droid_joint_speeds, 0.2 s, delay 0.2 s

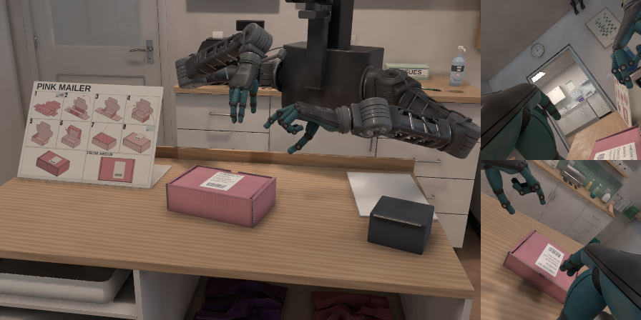R joints 93 24 -67 104 64 -97 62, 520 -3 206, 1 0 -100, 98 20 1, 96, tips 15 -10 123, 24 104 125, 6 105 126, -10 40 66. L joints 63 56 -49 91 128 -37 -48, 648 188 204, 40 -62 -68, -39 55 -74, 47, tips 15 -4 124, 15 -89 126, 7 -43 74, -10 -41 66. Torso joints 218. Base. Camera 1608 750 547, -77 -54 -34, -58 82 0

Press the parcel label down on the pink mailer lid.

done
